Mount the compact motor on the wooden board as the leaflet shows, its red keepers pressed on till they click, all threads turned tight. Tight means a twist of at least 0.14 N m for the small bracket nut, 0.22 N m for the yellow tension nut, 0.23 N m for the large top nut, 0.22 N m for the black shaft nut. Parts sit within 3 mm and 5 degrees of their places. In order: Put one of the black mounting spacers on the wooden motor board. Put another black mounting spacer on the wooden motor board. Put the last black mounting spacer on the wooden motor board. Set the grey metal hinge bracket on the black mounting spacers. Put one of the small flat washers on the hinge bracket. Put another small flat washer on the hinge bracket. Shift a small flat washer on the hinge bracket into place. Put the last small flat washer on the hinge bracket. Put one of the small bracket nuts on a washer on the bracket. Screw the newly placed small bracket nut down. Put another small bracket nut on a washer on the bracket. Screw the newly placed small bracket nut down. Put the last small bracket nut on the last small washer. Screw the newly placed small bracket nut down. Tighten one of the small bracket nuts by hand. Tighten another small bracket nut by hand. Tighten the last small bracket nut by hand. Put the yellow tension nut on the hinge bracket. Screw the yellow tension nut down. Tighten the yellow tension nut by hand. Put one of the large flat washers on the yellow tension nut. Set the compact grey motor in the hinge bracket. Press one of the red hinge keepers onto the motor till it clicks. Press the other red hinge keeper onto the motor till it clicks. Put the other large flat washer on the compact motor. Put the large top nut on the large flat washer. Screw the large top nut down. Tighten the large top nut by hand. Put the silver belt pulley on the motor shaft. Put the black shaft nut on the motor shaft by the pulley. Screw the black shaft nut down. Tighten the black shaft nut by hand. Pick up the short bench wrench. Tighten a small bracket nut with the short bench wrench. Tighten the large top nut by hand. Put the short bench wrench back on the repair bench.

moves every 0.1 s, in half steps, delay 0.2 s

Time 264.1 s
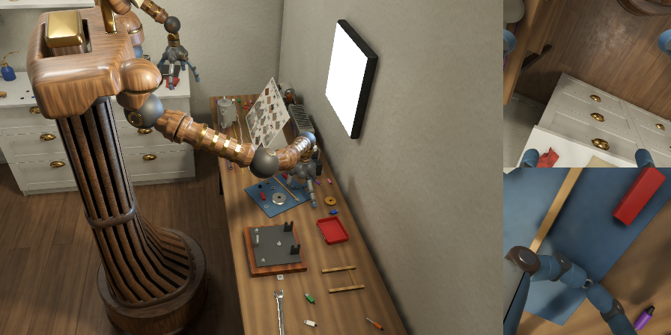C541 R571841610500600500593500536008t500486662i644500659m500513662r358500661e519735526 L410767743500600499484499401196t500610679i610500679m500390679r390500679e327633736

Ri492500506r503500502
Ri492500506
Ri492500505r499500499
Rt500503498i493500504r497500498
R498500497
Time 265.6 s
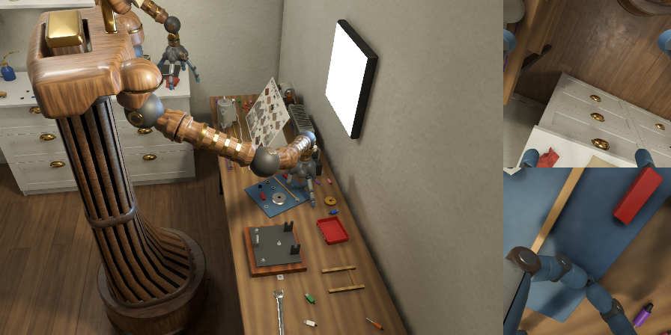C541 R570840610500600500593500536006t500487663i619500675m500513663r369500670e520733526 L410766743500600499484499401196t500610679i610500679m500390679r390500679e327633736

R498494497
R498494497i498500501r504500502
R499492498
R499488498r504500502
R499480498r504500502
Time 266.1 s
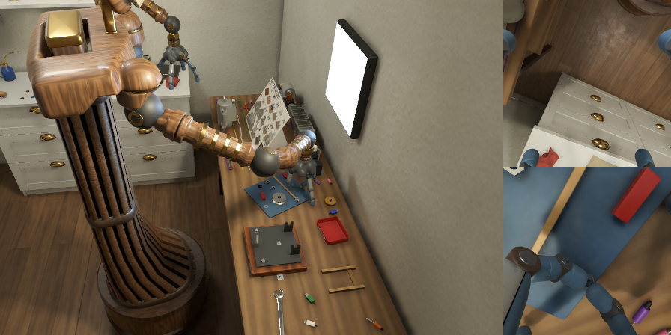C541 R570838610500600500593500536006t500487663i616500676m500513663r376500673e520732525 L410766743500600499484499401196t500610679i610500679m500390679r390500679e327633736

R500462496
R495448489r504500502
R485452455e500472451
R474464422501500502500e490478422
R470472404e481480406
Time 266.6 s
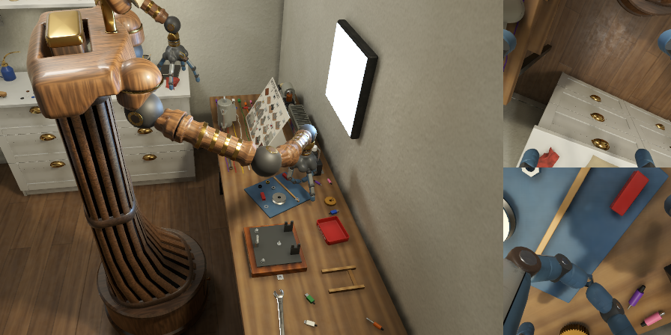C541 R569828606501600500593499536006t500487663i616500677m500513663r381500676e521727518 L410767743500600499484499401196t500610679i610500679m500390679r390500679e327633736

R469474399
R467474399
R467474399
R468474400e462476413
R468474400e459472417
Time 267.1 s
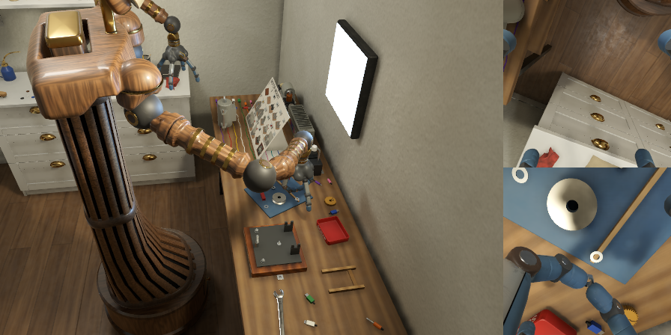C541 R561821580501600501593499536006t500487663i616500677m500513663r381500676e512723491 L410766743500600499484499401196t500610679i610500679m500390679r390500679e326633736

R468474398e454476420
R467476399e452476424
R468474400
R468474400
R468474400
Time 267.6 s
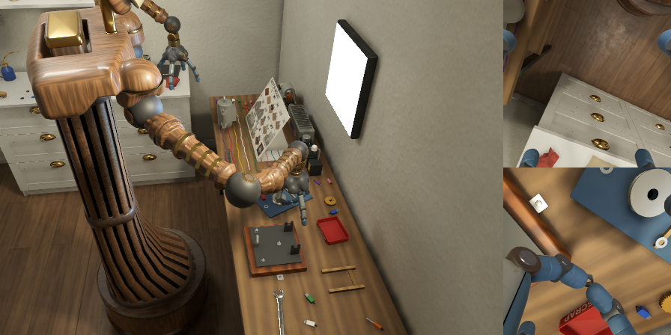C541 R552814553501600501593499536006t500487663i616500677m500513663r381500676e498715467 L410766743500600499484499401196t500610679i610500679m500390679r390500679e327633736

R469474402e438468437
R467474403e435464439
R467478403e434470444
R470498408e438486456
R475522420
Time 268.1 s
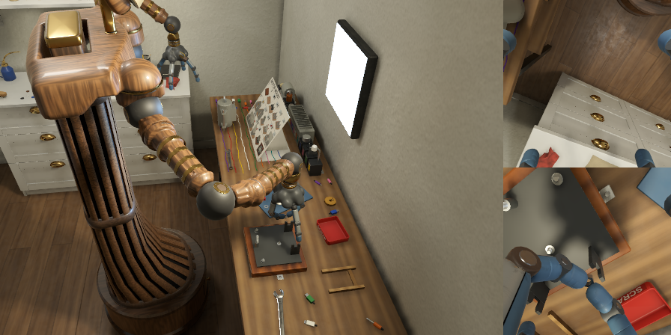C541 R544807526500600501593500536006t500487663i616500677m500513663r381500676e479707449 L410766743500600499484500401196t500610679i610500679m500390679r390500679e327633736

R484552451
R492570484
R500560500
R501540502e507518508
R497518499
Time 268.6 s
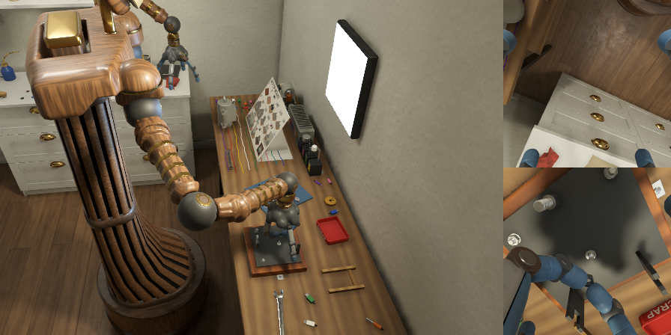C541 R540820515499600501593500536006t500487663i616500677m500513663r381500676e471714445 L410766743500600500484500401196t500610679i610500679m500390679r390500679e327633736

R496502500
hold
hold
R498510504
R498520508499498498500
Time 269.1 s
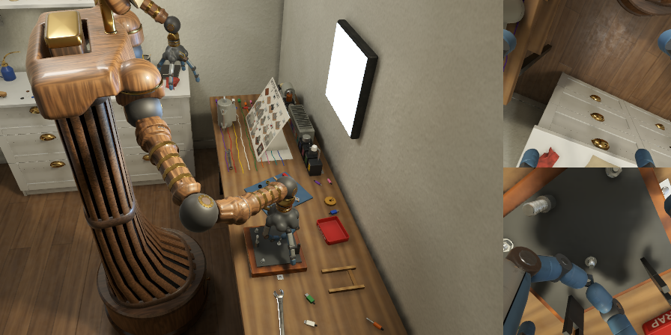C541 R540823515500600500593500536006t500487663i616500677m500513663r381500676e472715446 L410766743500600500484500401196t500610679i610500679m500390679r390500679e327633736

R498520508
R496516505
R496512500
R497510499
R497512499
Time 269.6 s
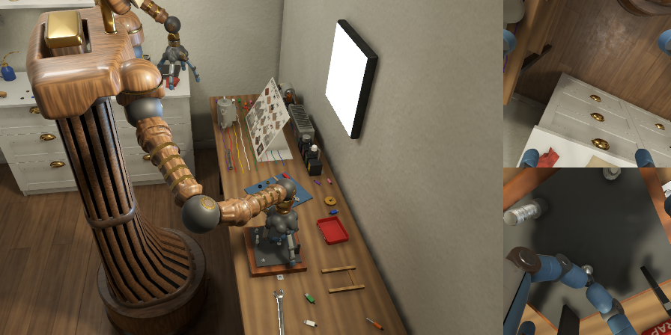C541 R540828516500600500593500537006t500487663i616500677m500513663r381500676e472718447 L410766743500600500484500401196t500610679i610500679m500390679r390500679e327633736

R497512499m500496498r501500500
R499508498t500501499m500499499
Rt500499500m500501500r499500500
Rt500498500r499500500
Rt500497500m500502500
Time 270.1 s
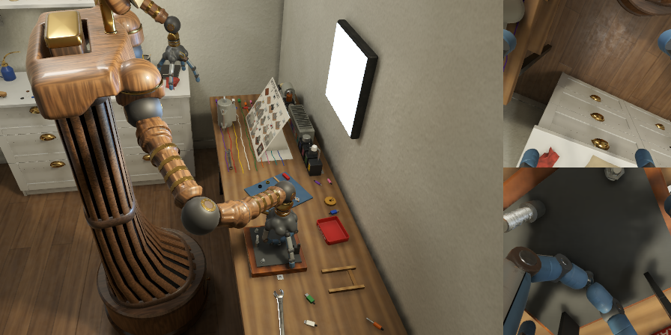C541 R540830516500600500593500537007t500487662i616500677m500513662r381500676e472720447 L410766743500600500484500401196t500610679i610500679m500390679r390500679e327633736

Rt500497500m500503500
Rt500495500i506500497m500507500r495500497
Ri517500491r485500491
Ri520500488r480500487
Ri519500487m500501501r484500489
Ri513500491r487500490
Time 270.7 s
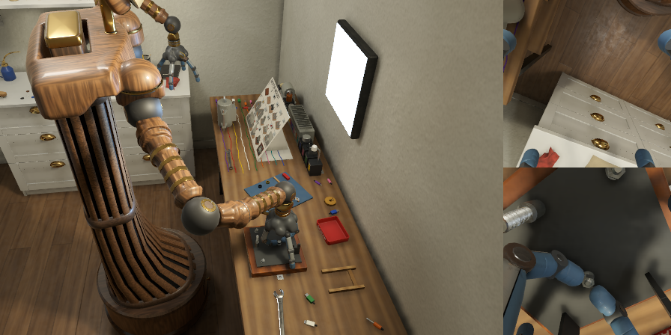C541 R540830516500600500593500537019t500480662i627500671m500520662r372500671e472720447 L410766743500600500484500401196t500610679i610500679m500390679r390500679e327633736

Ri510500493
Rr495500495
Ri502500498r497500498
Ri501500499
R498498504t500502501m500498500
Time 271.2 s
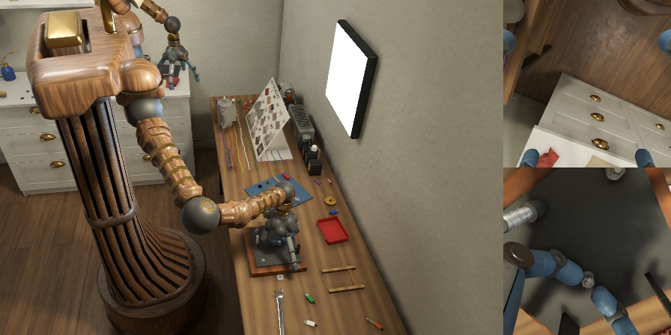C541 R540830516500600500593500537020t500480662i645500658m500520663r356500659e472720447 L410766743500600500484500401196t500610679i610500679m500390679r390500679e327633736

R493502516t500503498i501500499m500493496r502500502
R487508522t500501500i502500498m500499500r500499500
R480506498i503500497
R480500468r499500499e479490485
R508498455i504500496e489486490
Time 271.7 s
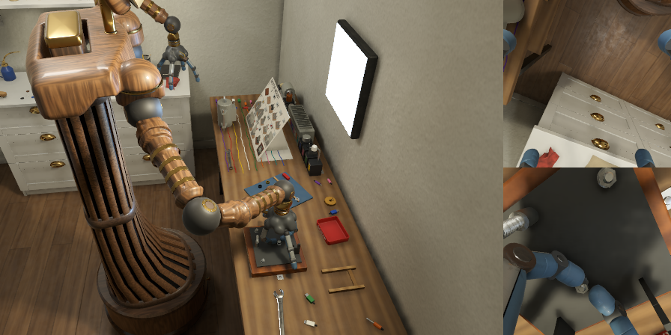C541 R538831519500600500593500537015t500482662i643500660m500517662r355500658e472721448 L410766743500600500484500401196t500610679i610500679m500390679r390500679e327633736

R534500460m496496498
R538502501i504500496m495493496
R521500543i503500497m499497498
R487498552m500499500
R458496542
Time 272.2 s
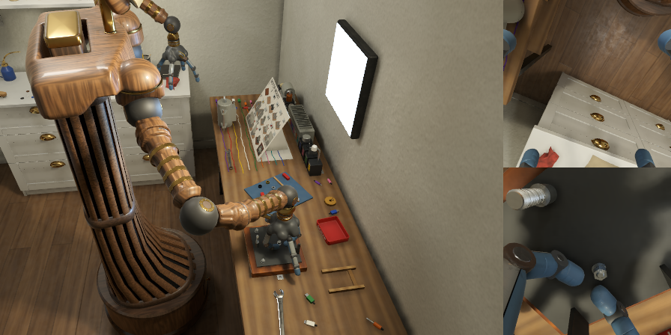C541 R543832514500600500593500537017t500482663i643500660m500518662r354500657e474720449 L410766742500600500484500401196t500610679i610500679m500390679r390500679e327633737

R458498504t500505498i503500497m500501501e484496489
R477498458
R509500445
R537500457i503500497
R538500498t500499500m496495497
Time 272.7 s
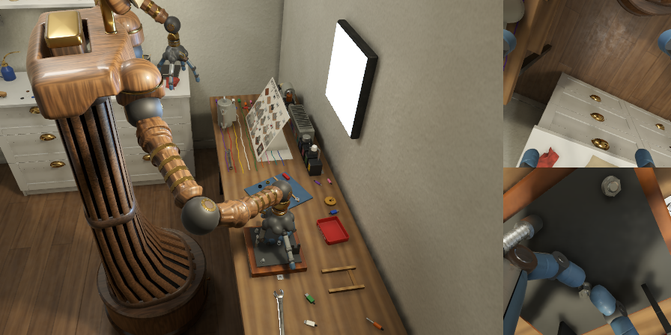C541 R537831516500600500593500537020t500483663i641500662m505522665r354500657e471719446 L410766743500600499484499401196t500610679i610500679m500390679r390500679e327633736

R520500541i503500497
R486500553i503500497e524504516
R459496544i503500497e501502502
R460498503t500505498i503500497e478502487
R476498456i503500497e465492477
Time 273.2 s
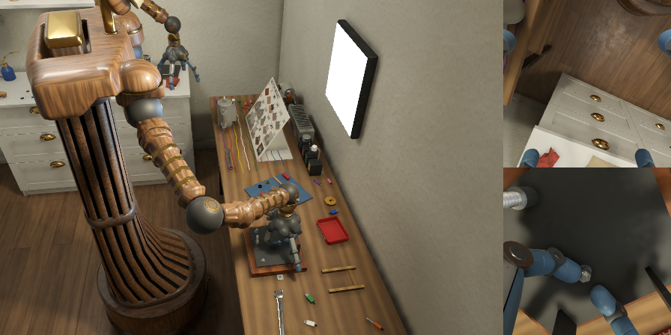C541 R540832519500600500593500537019t500479664i639500664m500518663r354500657e475720449 L411766742500600500484500401196t500610679i610500679m500390679r390500679e327633736

R509500445t500500501e483490487
R537500457i505500496e505494501
R537502496i506500495m496496499e526502517
R520500541t500499500m498498500e536508525
R486498553i505500496m499500500
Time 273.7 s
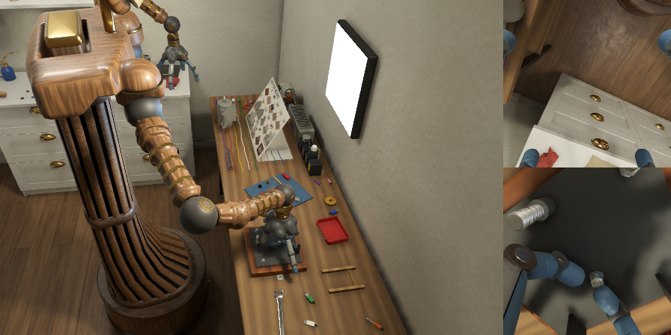C541 R542831512500600500593500537017t500482663i638500664m501519663r354500657e473719448 L410766743500600500484500401196t500610679i610500679m500390679r390500679e327633737

R459496544i505500496
R458500504t500505498i505500496
R476500456t500502499i504500496
R509498445
R537500457t500499500i503500497
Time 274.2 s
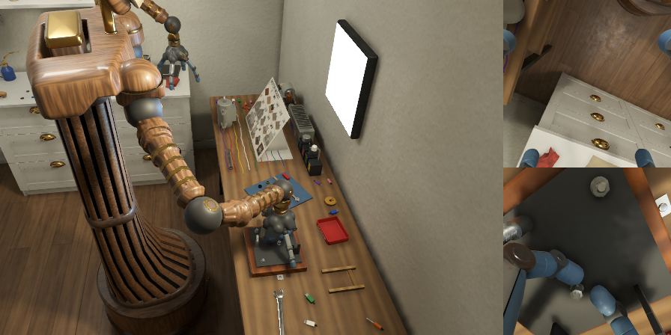C541 R537832518501600499593500537015t500483662i644500660m500518663r354500657e471720447 L410766743500600500484500401196t500610679i610500679m500390679r390500679e327633736

R538502498i503500497m496495498e532498518
R520500541m499498499
R486496550
R459496544i503500497
R458500504
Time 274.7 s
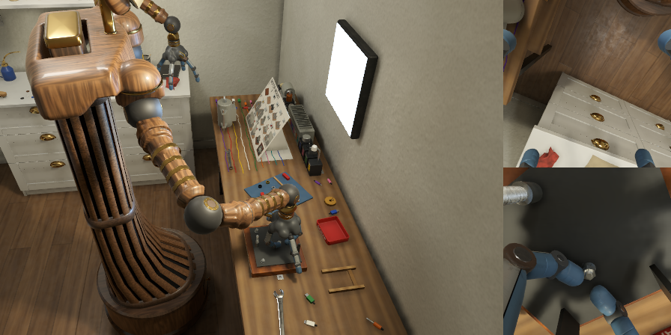C541 R543832515500600499593500537018t500480663i642500661m500518663r354500657e475719449 L410766742500600500484500401196t500610679i610500679m500390679r390500679e327633736

R475498459i503500497
R510498447i503500497e486486488
R537500457i503500497e508488502
R537502496i506500495m496495498
R520500541m499498499
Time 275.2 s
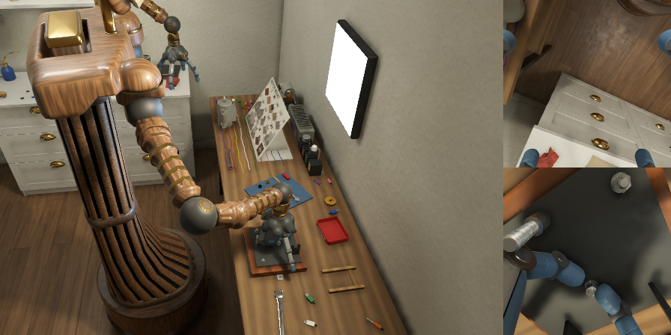C541 R539831513500600500593500537019t500482663i640500663m502521664r354500657e472718447 L410766743500600499484499401196t500610679i610500679m500390679r390500679e327633736

R486498553i505500496
R459496544i503500497
R458500504
R475498459e470486478
R509498445
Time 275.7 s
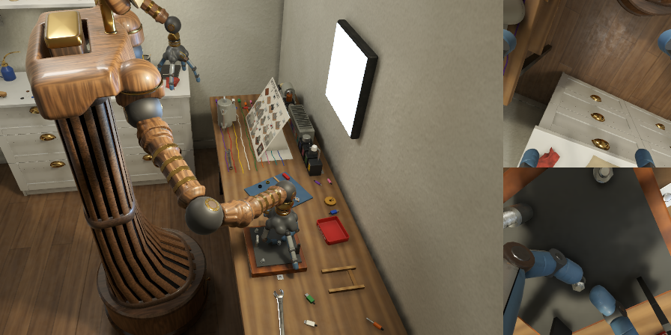C541 R539832520500600500593500537017t500481663i645500659m500518663r354500657e474720449 L411766742500600500484500401196t500610679i610500679m500390679r390500679e327633737

R537500457m498499500
R537502496m496496499
R522500540m499499499
R486498550
R459498544e500502500
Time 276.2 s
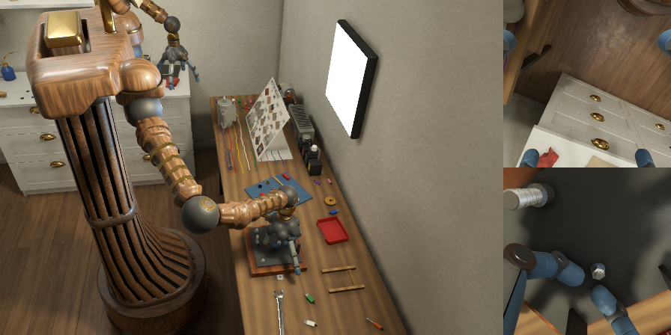C541 R543832514500600500593500537016t500482663i646500657m500518663r354500657e475720449 L410766743500600500484500401196t500610679i610500679m500390679r390500679e327633737

R458500504
R475498459
R509498445
R537500457
R537502496m496496499
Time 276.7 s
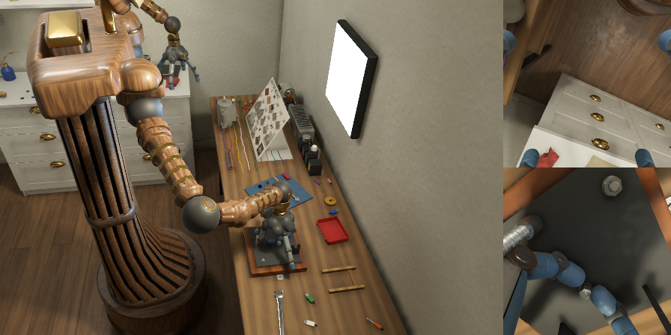C541 R537832516501600500593499537019t500482662i646500657m505521664r354500657e471719447 L410766743500600499484499401196t500610679i610500679m500390679r390500679e327633736

R520500541m499498500
R486498553e524504516
R459496544
R460500503
R477498458
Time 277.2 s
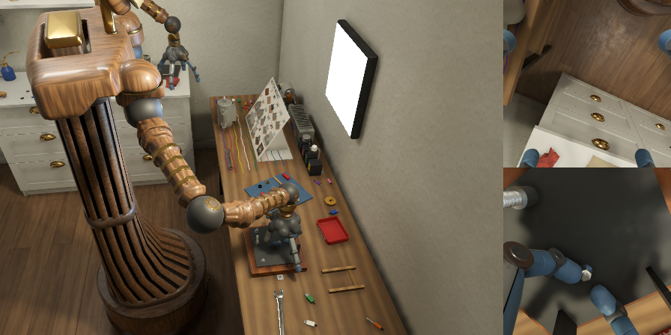C541 R540832519500600500593500537019t500480664i646500657m500518663r354500657e475720449 L411766742500600500484500401196t500610679i610500679m500390679r390500679e327633736

R509498445
R537500457
R537502496m496496498
R520500541m498498499e539504526
R484498552m499500499
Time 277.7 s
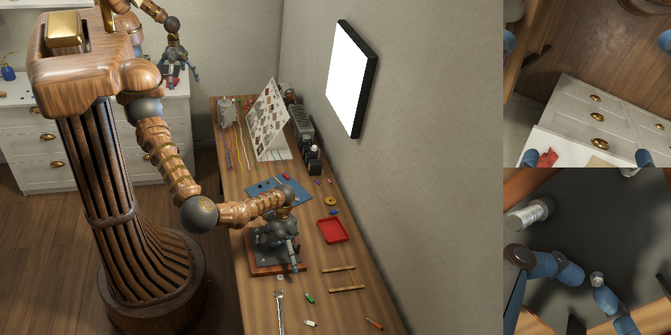C541 R542832512500600500593500537017t500482663i646500657m500519664r354500657e473719448 L410766743500600500484500401196t500610679i610500679m500390679r390500679e327633736

R458496542
R458500504
R477498458
R510498447
R537500457m497498500
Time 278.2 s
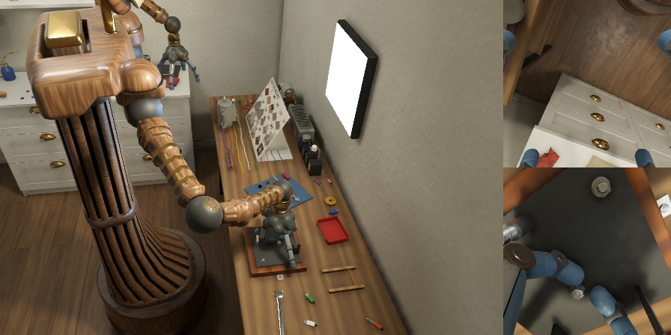C541 R537832518501600500593500537016t500483662i646500657m500519663r354500657e472719447 L410766743500600499484500401196t500610679i610500679m500390679r390500679e327633736

R539502495m496496499e529500517
R521500539m499498499e539504526
R484498552m500499500e525506518
R456498543
R458500507
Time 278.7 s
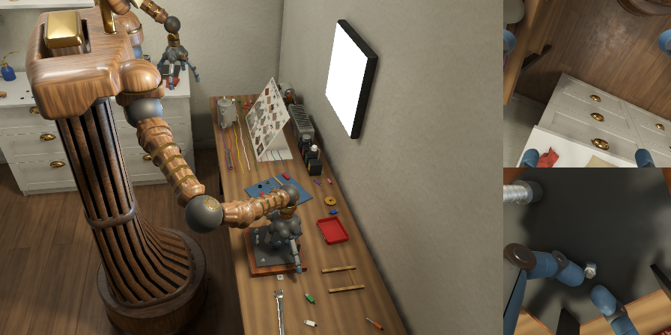C541 R543832515500600499593500537018t500481663i646500657m500518663r354500657e476719449 L410766742500600500484500401196t500610679i610500679m500390679r390500679e327633737

R477498458
R509498445
R537500457m497499499
R537502496m496497498
R526500538m498499499e539506526
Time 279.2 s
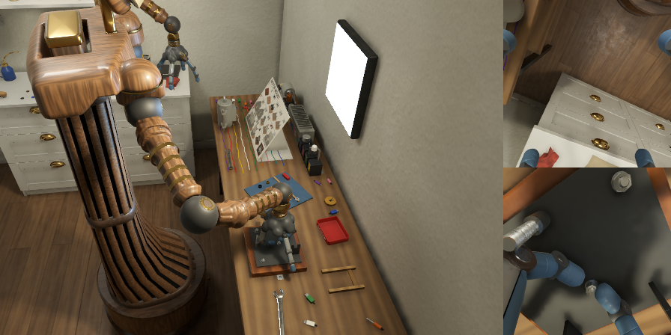C541 R539831514501600500593500537018t500482663i646500657m503520664r354500657e472718447 L410766743500600499484499401196t500610679i610500679m500390679r390500679e327633736

R510500536
R501498521m499500500
hold
Rt500504499
Rt500505498
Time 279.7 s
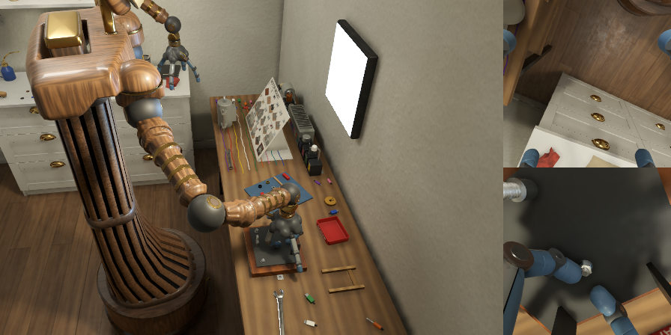C541 R544832515500600499593500537020t500479664i646500657m500519663r354500657e476718449 L411766742500600500484500401196t500610679i610500679m500390679r390500679e327633736

Rt500506498
Rt500507497
R499502517t500508497
R480502529t500509496
R458502542
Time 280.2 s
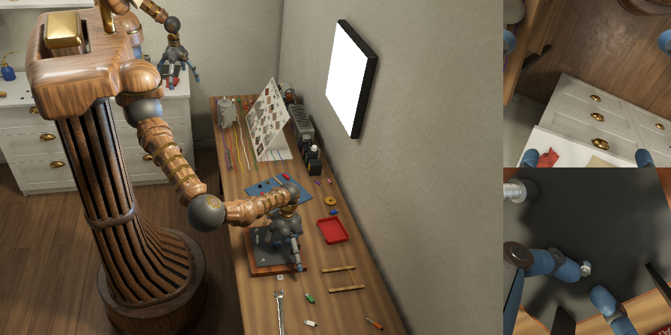C541 R544831515500600499593500537021t500478665i646500657m500519663r354500657e476718449 L410766742500600500484500401196t500610679i610500679m500390679r390500679e327633737

R457502517t500509495
R472500465t500503498
R502496445t500497501e478484483
R533498454t500495503e504486500
R539502488t500496502m496496498
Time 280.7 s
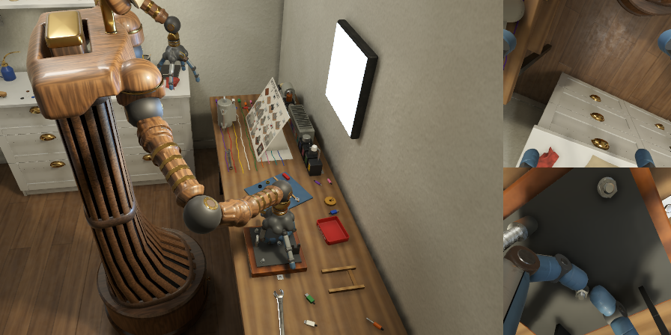C541 R537832517501600500593499537014t500487660i646500657m503520664r354500657e472718447 L410767743500600499484499401196t500610679i610500679m500390679r390500679e327633736

R527500537m499498499
R494498555
R461498547
R454500516
R469498465e470488478
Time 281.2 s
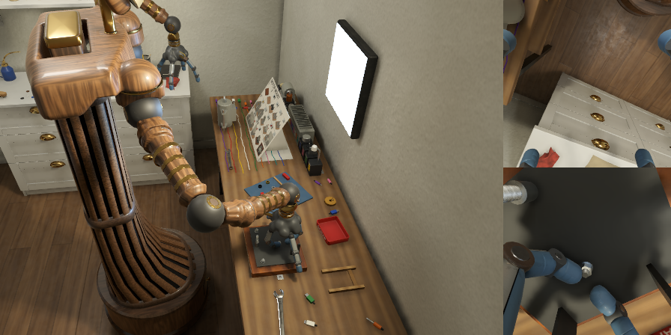C541 R541832518500600500593500537020t500479664i646500657m500518663r354500657e475719449 L411766742500600500484500401196t500610679i610500679m500390679r390500679e327633737

R503498447e481484484
R532500453e502492499
R540502485m496496498e523502514
R528500535m498498499e540508527
R493498554
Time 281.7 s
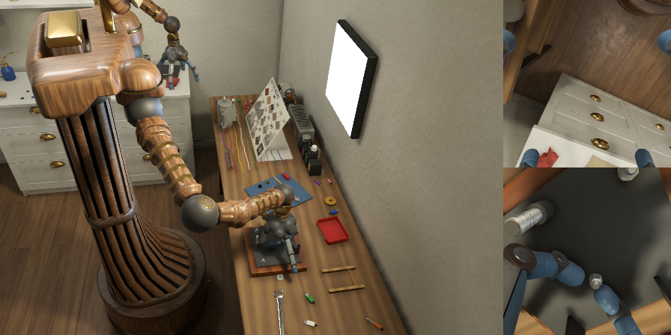C541 R541832512500600500593500537017t500482663i646500657m501519663r354500657e474717448 L410766743500600499484500401196t500610679i610500679m500390679r390500679e327633736

R459498548m499500500
R449500524
R468498470
R503496447
R532500453
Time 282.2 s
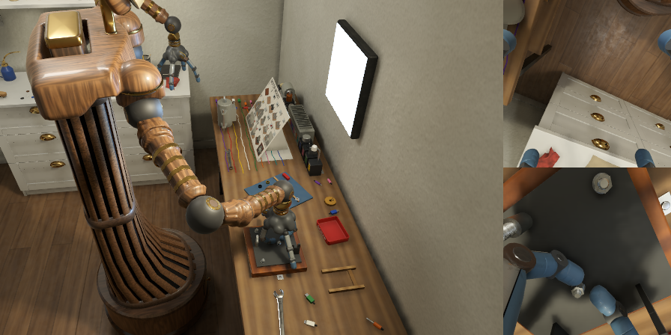C541 R537832518501600500593499537016t500482662i646500657m500518663r354500657e472718447 L410766743500600500484500401196t500610679i610500679m500390679r390500679e327633736

R540502485m495496498e525498515
R528502535m497498499e543504528
R494500553m499499500
R460498550
R450500526
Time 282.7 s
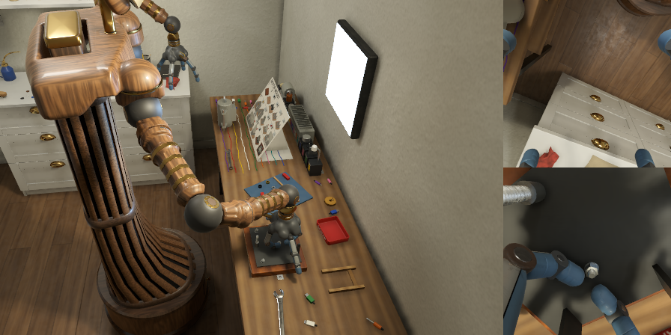C541 R544832515500600499593500537019t500479664i646500657m500518663r354500657e476718449 L411766742500600500484500401196t500610679i610500679m500390679r390500679e327633737

R469498468
R503496447
R532500453e504488500
R538502486m496496497
R528502535m498498498
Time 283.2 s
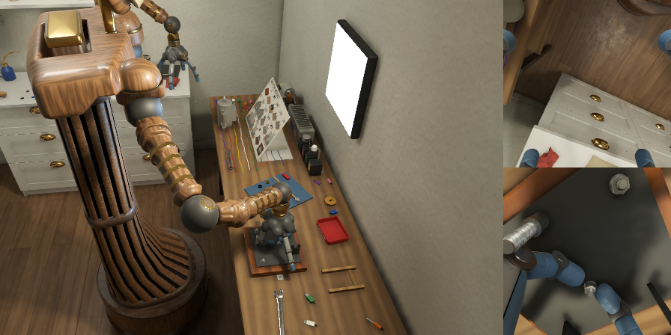C541 R539831514501600500593499537019t500482663i646500657m503521665r354500657e473717447 L410767743500600499484499401196t500610679i610500679m500390679r390500679e327633736

R494500553m499500499
R460496550m499500501
R445498529m500500501
R450496502e472494482
R498494454
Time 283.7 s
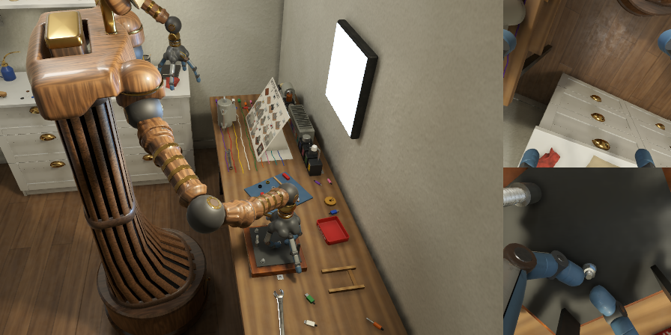C541 R540832517500600500593500537016t500483662i646500657m500518663r354500657e474718448 L412766741500600500483500401196t500610679i610500679m500390679r390500679e327633736

R533500454
R541502487m496495496
R527502533m499498498
R493500551
R458498551m500500501
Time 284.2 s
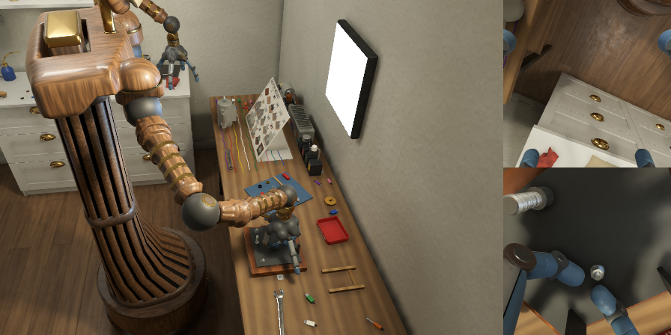C541 R543832514500600500593500537016t500482663i646500657m500518663r354500657e476718449 L410766743500600500484500401196t500610679i610500679m500390679r390500679e327633737

R445500529e485500490
R450496502
R497494460
R531500455m500496497
R539502488m498495496
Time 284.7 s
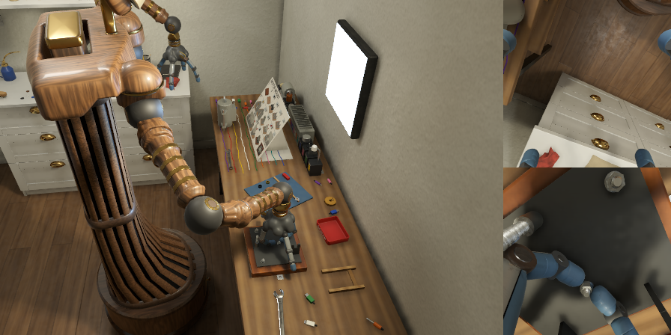C541 R537832517501600500593499537020t500482662i646500657m500522665r354500657e473717447 L410766743500600500484500401196t500610679i610500679m500390679r390500679e327633736

R527502533m499498498
R493500551e528504518
R461498552t500499500m500503501
R458500539
R478496513t500497500
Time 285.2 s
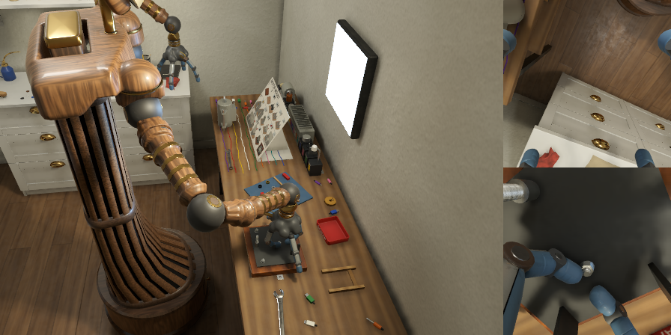C541 R542832514501600498593500536017t500482663i646500657m500518662r354500657e476717448 L411766742500600500484500401196t500610679i610500679m500390679r390500679e328633736

R502492480t500499500
R507496477
R504500484
hold
hold
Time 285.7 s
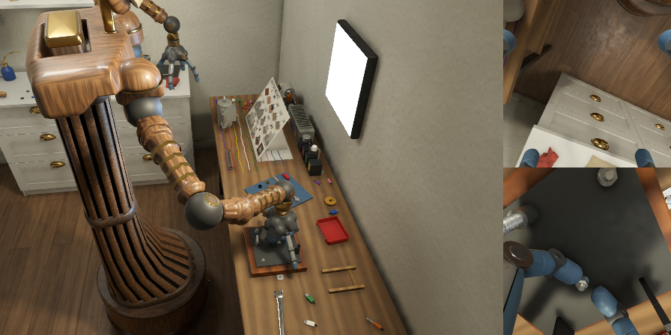C541 R540831517500600500593500537022t500479663i646500657m500521663r354500657e474717448 L410767743500600499484499401196t500610679i610500679m500390679r390500679e327633737

hold
hold
hold
hold
hold
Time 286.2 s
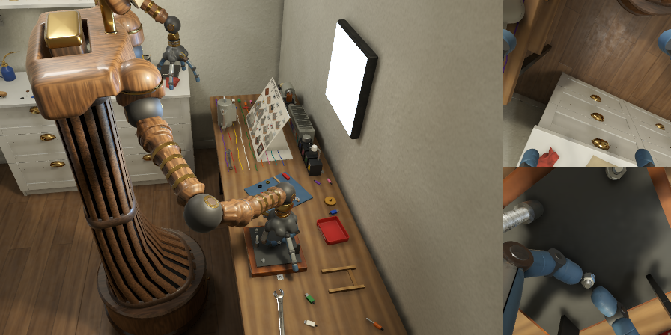C541 R540831516500600500593500537022t500479663i646500657m500521663r354500657e474717448 L410766743500600500484500401196t500610679i610500679m500390679r390500679e327633736

hold
R497498499500496500500t500501500m500499500
R497498499500490500500
R497496499500484500500
R499496498500480500500
R499498498500480500500
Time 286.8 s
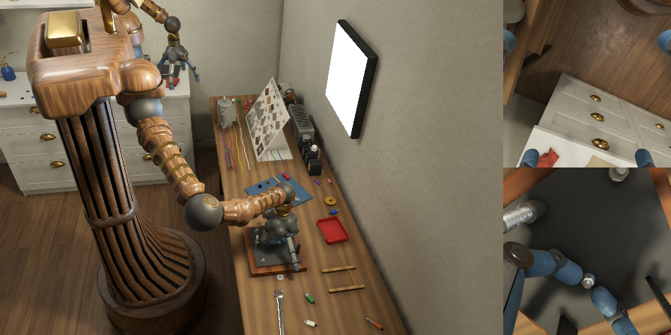C541 R540831516500600500591500542021t500480663i646500657m500520663r354500657e475716448 L410766743500600500484500401196t500610679i610500679m500390679r390500679e327633736

R499498498500482500500
R497498499500486500500
R497498499500490500500
R497498499500494500500
hold
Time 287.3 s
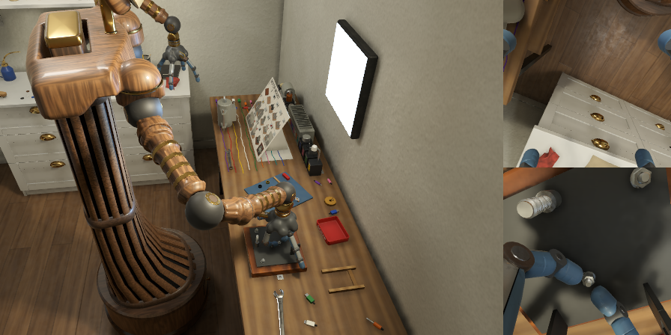C541 R540831516500600500583500556020t500480663i646500657m500520663r354500657e475714448 L410766743500600500484500401196t500610679i610500679m500390679r390500679e327633736

hold
Rt500503500m500497500
Rt500505500m500495500
Rt500505500m500494500
Rt500505500m500494500
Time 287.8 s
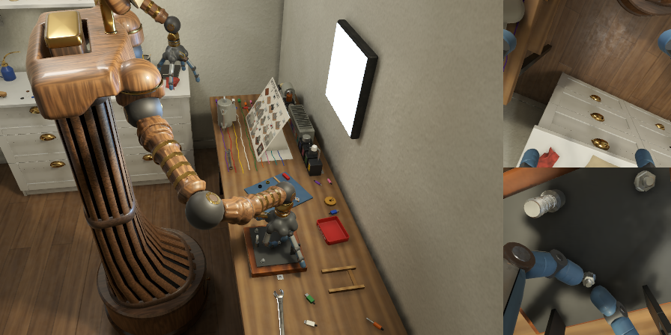C541 R540831516500600500582500558015t500483663i646500657m500518663r354500657e476714448 L410766743500600500484500401196t500610679i610500679m500390679r390500679e327633736

Rt500505500m500494499
Rt500505500m500494499
Rt500502500m500499499
Rt500510491i497500503m500484487r504500503
Rt500519482i493500506m500471472r507500506
